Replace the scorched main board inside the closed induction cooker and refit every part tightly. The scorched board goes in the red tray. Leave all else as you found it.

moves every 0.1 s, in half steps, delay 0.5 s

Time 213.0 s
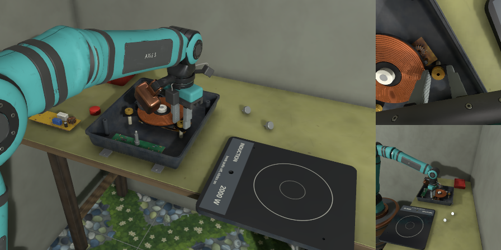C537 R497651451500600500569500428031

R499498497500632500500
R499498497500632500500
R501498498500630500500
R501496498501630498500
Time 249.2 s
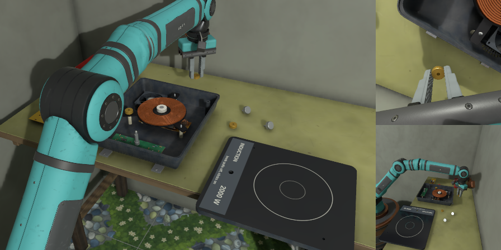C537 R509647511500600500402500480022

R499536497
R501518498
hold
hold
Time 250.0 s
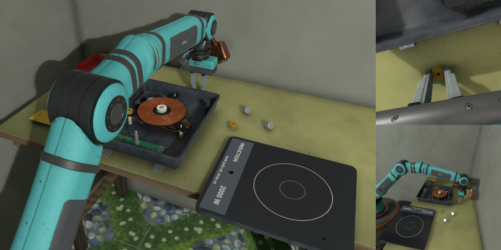C537 R511662513500600500408500540022

R499492497
R499476497
R499456497500504500500
R495428491502522501500
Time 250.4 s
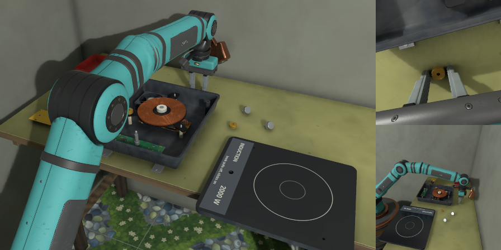C537 R511662513500600500408500540032

R485412483502544501500
R463410464500570500500
R440422446500588500500
R423448428500604500500
R416470419500614500500
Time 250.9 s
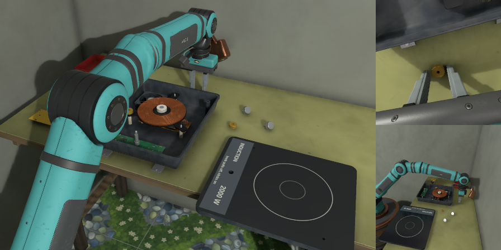C537 R511659513500600500408501540032

R414488418500620500500
R415496421500620500500
R415496421500620500500
R413498420499620502500
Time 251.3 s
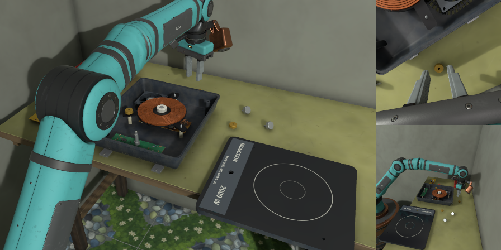C537 R505645508500600500429500571032

R411496417499620502500
R411498415499616502500
R411498415500602500500
R415500421500586500500
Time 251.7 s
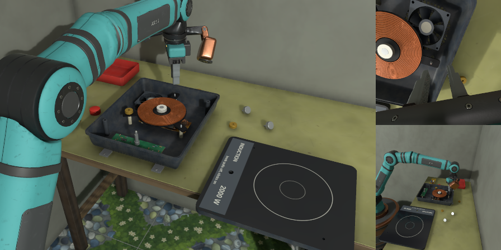C537 R490641494501600500494500600032

R428502432499562502500
R445504448499538502500
R470504468499518502500
hold
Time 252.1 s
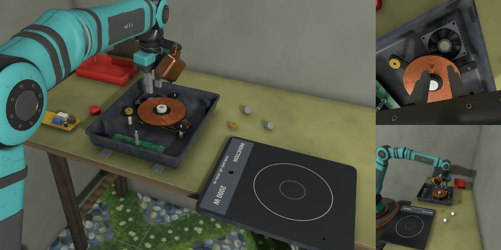C537 R474641480500600500563500578032

hold
hold
R499496497
hold
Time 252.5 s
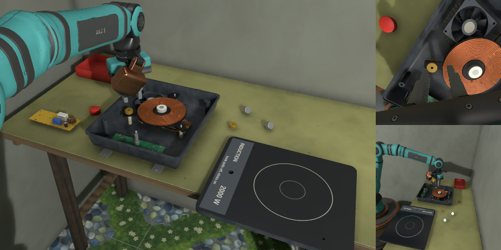C537 R460642468500600500590499544032

hold
hold
R498496499
hold
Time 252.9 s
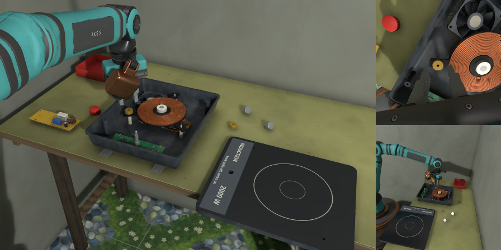C537 R458643466500600500591500542032

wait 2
R501520496
R501542496
R503550497
R501538498
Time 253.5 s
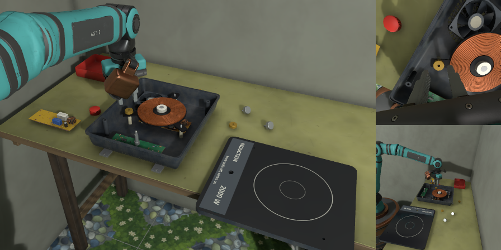C537 R458643466500600500591500542032

R501520496
hold
hold
hold
R499496497500500500468
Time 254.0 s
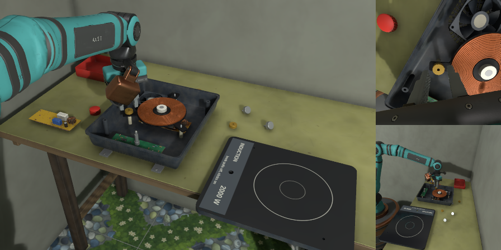C537 R459649466500600500591500542032

hold
hold
hold
R501498498500492500500
R501498498500456500500
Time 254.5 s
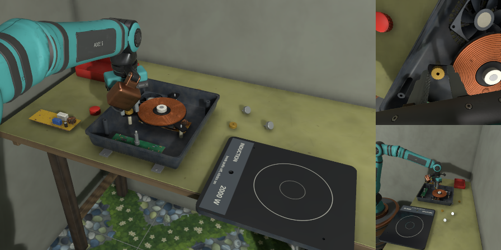C537 R459652466500600500591500542032

R501498498500412500500
R501498498500380500500
R499498497500370500500
R499498497500370500500
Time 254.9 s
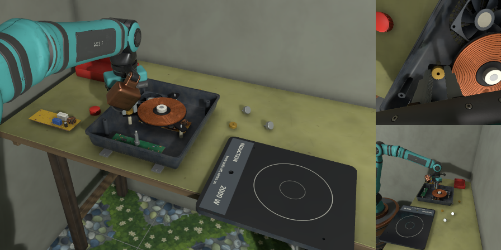C537 R459652466500600500591500542022

R499498497500370500500
R499498497500370500500
R499498497500368500500
R500498496500368500500
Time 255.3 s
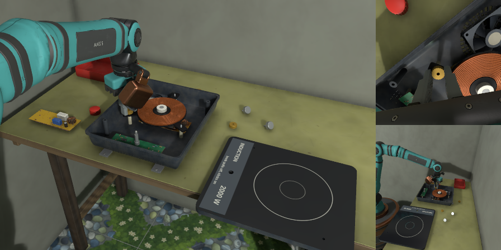C537 R459652466500600500565500576022

R500498496500368500500
R500498496500370500500
R500498496500370500500
R500498496500370500500
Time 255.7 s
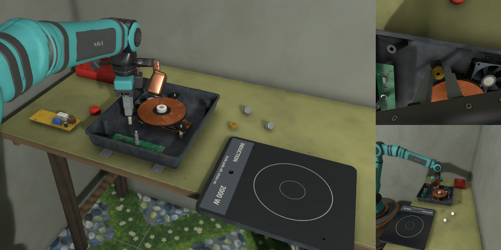C537 R459651466500600500479500598022

R500498496500368500500
R500498496500368500500
R500498496498368499500
R500498496498370499500
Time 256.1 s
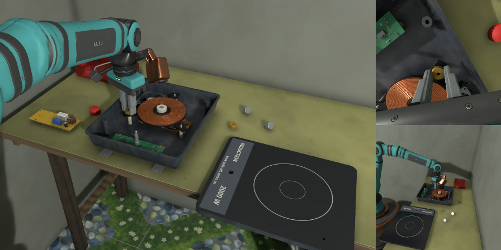C537 R459651467500600500415500552022

R501498496498370499500
R501498496500370500500
R501498496500368500500
R501498496500368500500
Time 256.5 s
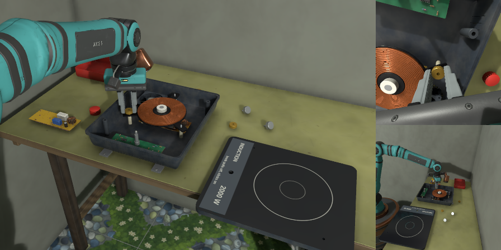C537 R458651467500600501401500483022

R501498496498370499500
R501498496498370499500
R501498496498370499500
R501498496498368499500
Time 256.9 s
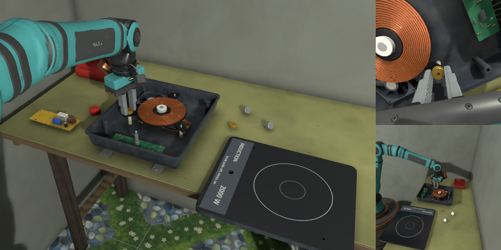C537 R458651467500600500453501412022

R501498496498370499500
R501498496498398499500
R501498496498442499500
hold
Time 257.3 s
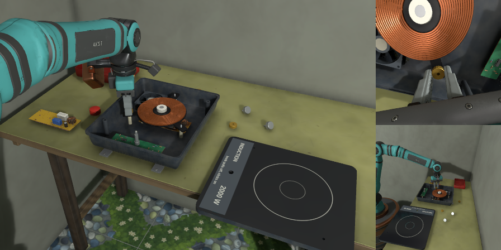C537 R458651466500600500522500403022

hold
hold
R501498498501500498510
R501498498501500498509
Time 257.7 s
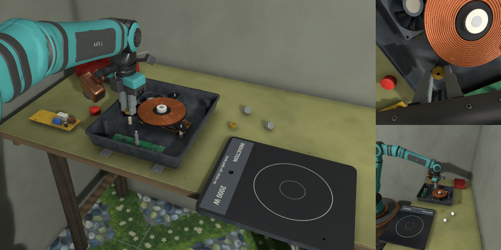C537 R458651466500600500587500450022

hold
hold
R501496498500510500500
R501496498500550500500
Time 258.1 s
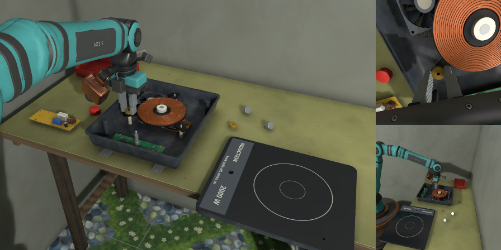C537 R458651466500600500589500454022

R501496498500592500500
R500496496500622500500
R500496496500630500500
R501496498502632501500
